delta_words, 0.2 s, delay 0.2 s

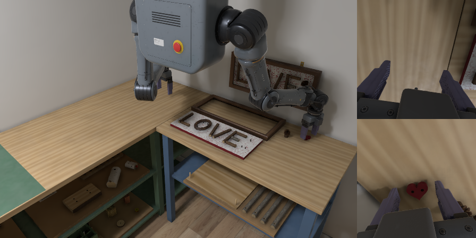R 652 840 1207, 0 100 0, -90 0 -44, 67. L -98 740 1559, 0 100 0, 66 0 -75, 94. Base. Camera 869, -1 52 85, 100 2 0

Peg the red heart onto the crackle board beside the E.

R left 1 down 2 away 1 tipaway 0 L right 0 B500500500
